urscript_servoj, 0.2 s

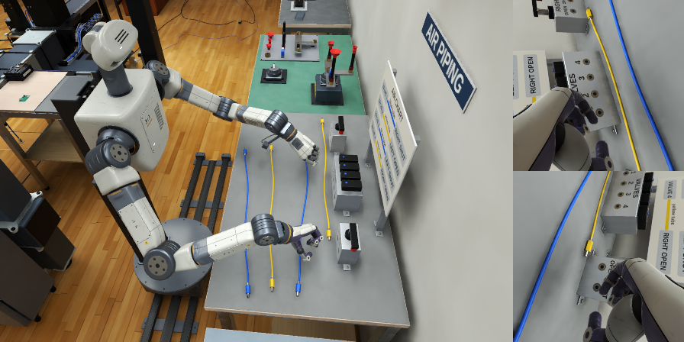R joints 34 36 -19 88 46 -56 -66, 699 -327 930, 62 -36 -70, 45 89 -6, 15, tips 17 26 106, 17 68 108, 6 44 74, -10 40 66, -22 39 59. L joints 45 20 -43 88 22 -60 -37, 704 104 929, 62 35 -70, -44 90 6, 15, tips 17 -26 106, 17 -68 107, 7 -43 74, -10 -40 66, -22 -39 59. Torso joints 709. Base. Camera 599 -877 1895, -9 68 -73, 99 10 -4
servoj([0.5919, 0.6296, -0.3396, 1.5301, 0.7999, -0.9788, -1.1434]) # right
rq_move(216) # right
set_thumb([0.017, 0.026, 0.106]) # right
set_index([0.017, 0.068, 0.108]) # right
set_middle([0.006, 0.044, 0.074]) # right
set_ring([-0.010, 0.040, 0.066]) # right
set_little([-0.022, 0.039, 0.059]) # right
servoj([0.7814, 0.3450, -0.7477, 1.5403, 0.3911, -1.0478, -0.6472]) # left
rq_move(216) # left
set_thumb([0.017, -0.026, 0.106]) # left
set_index([0.017, -0.068, 0.107]) # left
set_middle([0.007, -0.043, 0.074]) # left
set_ring([-0.010, -0.040, 0.066]) # left
set_little([-0.022, -0.039, 0.059]) # left
set_torso([0.709])
set_base([0.000, 0.000, 0.0000])

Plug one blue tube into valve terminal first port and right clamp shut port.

servoj([0.5488, 0.6158, -0.3041, 1.5931, 0.6048, -1.0080, -0.9295]) # right
set_index([0.017, 0.068, 0.107]) # right
set_little([-0.021, 0.039, 0.060]) # right
servoj([0.7483, 0.3246, -0.7181, 1.5760, 0.2166, -1.1395, -0.4806]) # left
rq_move(214) # left
set_index([0.017, -0.067, 0.107]) # left
set_ring([-0.010, -0.041, 0.066]) # left
set_little([-0.021, -0.039, 0.059]) # left
set_base([0.000, 0.000, 0.0001])
